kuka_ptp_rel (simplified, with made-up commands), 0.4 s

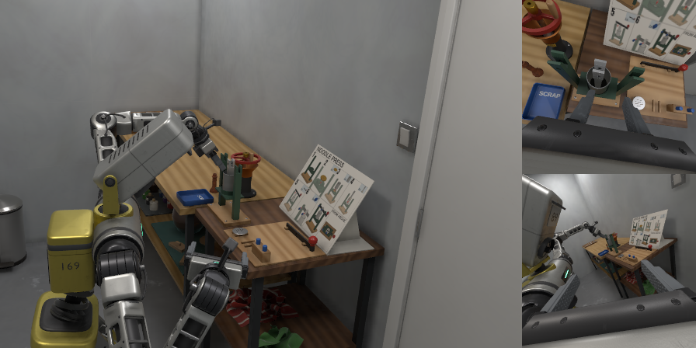R joints 7 50 48 124 -40 86 -17, 275 -269 1110, 25 97 -7, 95 -26 -15, 110. L joints 20 123 -18 99 -64 55 8, 421 519 1046, 58 8 -81, 15 -99 0, 50. Torso joints 296. Base. Camera 41 -1432 1746, 25 91 -34, 97 -24 7

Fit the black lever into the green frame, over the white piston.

R: PTP_REL {A1 0.01, A2 0.03, A3 -0.05, A4 0.04, A5 -0.02, A6 -0.06, A7 0.01}
L: PTP_REL {A1 10.17, A2 4.83, A3 -16.44, A4 20.32, A5 -16.18, A6 -25.20, A7 15.75}
